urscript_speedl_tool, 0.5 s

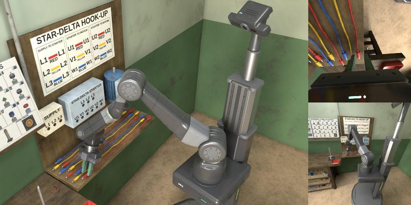R -331 1131 1028, -22 91 -35, 84 0 -54, 26. Base. Camera 1903, 0 57 82, 100 0 0

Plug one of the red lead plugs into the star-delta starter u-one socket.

speedl(in_tool([0.010, 0.001, 0.027, 0.00, 0.00, 0.00]), a=5)
rq_move(194)
set_base([0.000, 0.000, 0.000])
